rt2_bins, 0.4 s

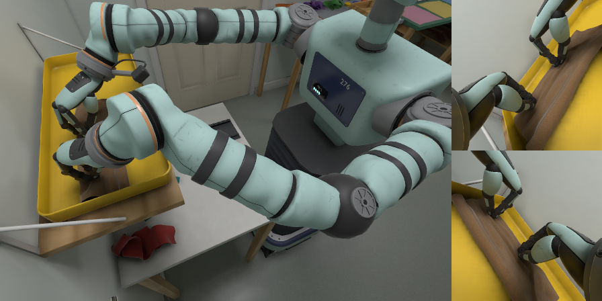R 711 -43 364, 19 15 -97, 91 34 23, 0, tips 12 35 104, 18 40 105, 3 41 105. L 711 58 362, 19 -14 -97, -91 33 -23, 0, tips 10 -35 105, 18 -38 104, 4 -41 105. Base. Camera 586 336 709, -26 -53 -80, -91 40 3

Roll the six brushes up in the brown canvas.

0 113 128 128 126 133 128 255 128 128 128 128 128 128 128 128 128 113 128 128 129 133 127 255 128 128 128 128 129 128 128 128 128 128 128 128
